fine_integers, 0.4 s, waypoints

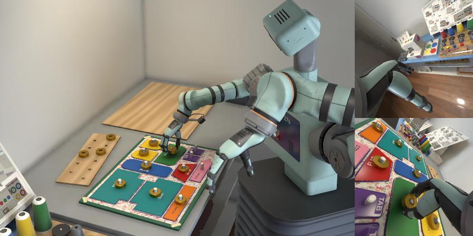R 299 -438 36, 0 1 -100, 96 28 0, 34, tips 12 15 104, 20 61 105, 6 61 105. L 410 291 393, -1 0 -100, -98 -18 0, 81, tips 13 10 103, 18 -89 104, 3 -90 105. Base. Camera 744 933 885, -29 -85 -44, -95 32 0
29880,-43844,3634,-18777,-25141,-71,3389,1239,1496,10439,2004,6142,10519,553,6149,10537,41045,29065,39325,24109,-20138,-112,8060,1269,1036,10330,1784,-8905,10425,340,-8954,10524,0,0,0

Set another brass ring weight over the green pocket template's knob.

29867,-43835,2423,-18778,-25157,-65,1945,1282,2602,10241,1906,5636,10492,550,5618,10403,41044,29039,39355,24104,-20134,-95,8060,1268,1036,10330,1784,-8905,10425,340,-8954,10525,-2,-12,3
